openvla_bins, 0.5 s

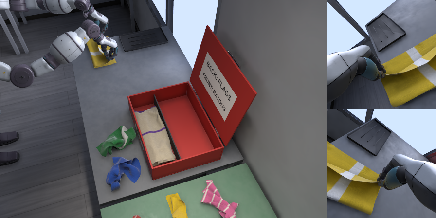R -349 -331 1808, -19 66 73, 93 -13 36, 0, tips 20 53 153, 31 64 155, 6 60 153. L -433 -518 1957, -20 66 72, -93 11 -36, 0, tips 20 -51 154, 31 -62 155, 5 -60 154. Base. Camera 1254, 0 -63 -78

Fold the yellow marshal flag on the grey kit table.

129 128 129 128 127 128 0 128 128 128 128 128 128 128 128 128 129 128 129 128 127 128 0 128 128 128 128 128 128 128 128 128 128 128 128
